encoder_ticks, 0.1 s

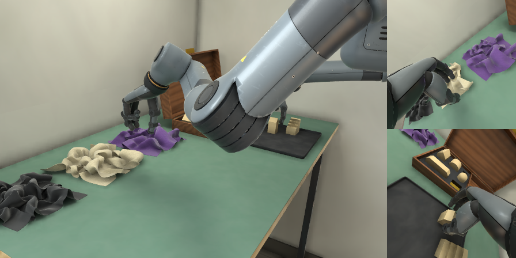R joints -27 43 1 112 36 -50 8, 397 -442 837, -9 0 -100, 100 0 -9, 48, tips 17 15 124, 26 79 125, 6 79 125, -13 40 66. L joints 29 26 -48 94 8 -70 59, 606 70 909, 1 -2 -100, -100 -1 -1, 40, tips 17 -18 124, 26 -75 124, 6 -75 125, -13 -40 66. Torso joints 761. Base. Camera 42 745 1224, 48 -81 -34, -85 -52 4
1743,2537,2058,3322,2460,1480,2141,48,17,15,124,26,79,125,6,79,125,-13,40,66,2376,2344,1499,3114,2139,1250,2714,40,17,-18,124,26,-75,124,6,-75,125,-13,-40,66,761,0,0,2048

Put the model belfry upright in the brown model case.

1745,2533,2054,3317,2455,1485,2141,49,17,14,124,26,79,125,6,79,125,-13,40,66,2375,2344,1499,3114,2138,1250,2714,41,17,-18,124,26,-75,124,6,-75,125,-13,-40,66,761,0,0,2048
